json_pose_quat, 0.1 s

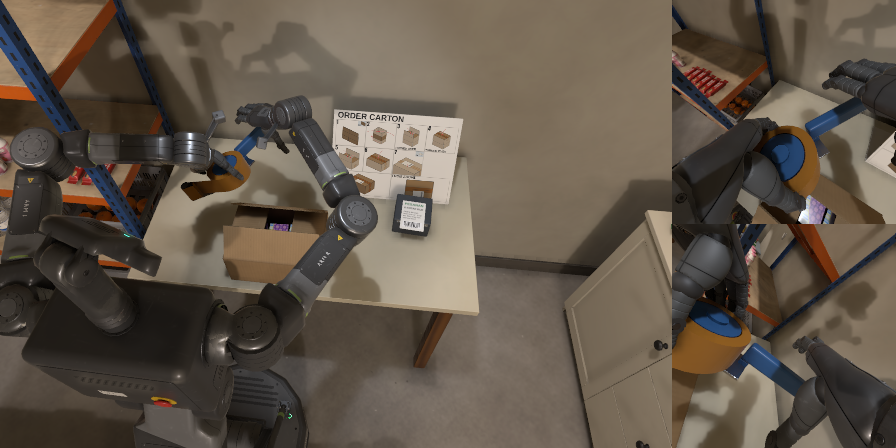R 621 -92 1160, 23 8 -97, 44 88 18, 96, tips 15 -36 107, 21 130 107, 4 130 108, -12 131 105, -30 124 85. L 504 -22 1146, 21 -47 -85, -59 -76 28, 96, tips 14 3 125, 21 -114 118, 4 -112 123, -13 -108 120, -28 -108 100. Base. Camera -264 -407 2047, 57 7 -82, 12 -99 0
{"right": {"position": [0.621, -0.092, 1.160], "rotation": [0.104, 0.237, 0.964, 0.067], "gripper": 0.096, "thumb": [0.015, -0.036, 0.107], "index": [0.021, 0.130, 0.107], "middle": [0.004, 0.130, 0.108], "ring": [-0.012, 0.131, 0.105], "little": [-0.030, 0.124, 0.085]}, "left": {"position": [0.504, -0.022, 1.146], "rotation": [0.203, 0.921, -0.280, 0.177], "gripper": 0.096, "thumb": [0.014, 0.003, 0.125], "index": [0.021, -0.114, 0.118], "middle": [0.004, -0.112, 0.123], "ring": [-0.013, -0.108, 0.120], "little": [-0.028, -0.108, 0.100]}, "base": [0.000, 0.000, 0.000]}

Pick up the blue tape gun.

{"right": {"position": [0.617, -0.058, 1.140], "rotation": [0.105, 0.237, 0.964, 0.068], "thumb": [0.015, -0.035, 0.107], "little": [-0.030, 0.126, 0.084]}, "left": {"position": [0.504, -0.021, 1.147], "rotation": [0.203, 0.921, -0.280, 0.178], "gripper": 0.087, "thumb": [0.015, -0.028, 0.126], "index": [0.020, -0.097, 0.123], "middle": [0.005, -0.092, 0.125], "ring": [-0.012, -0.104, 0.121]}}
